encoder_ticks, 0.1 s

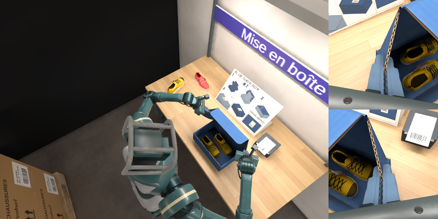R joints 50 48 -38 116 -118 78 11, 520 -173 245, 54 37 -75, 62 -78 6, 2. L joints 52 48 -43 119 -121 78 17, 511 162 243, 56 -34 -76, -59 -81 -7, 2. Torso joints 422. Base. Camera 27 -309 1352, 19 49 -85, 86 -50 -10
2614,2593,1612,3367,700,2932,2171,2,2643,2596,1561,3398,668,2939,2246,2,422,0,0,2048

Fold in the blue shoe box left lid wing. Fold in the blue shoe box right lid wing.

2612,2572,1599,3408,617,2974,2318,17,2643,2568,1544,3439,576,2992,2391,17,421,0,0,2048
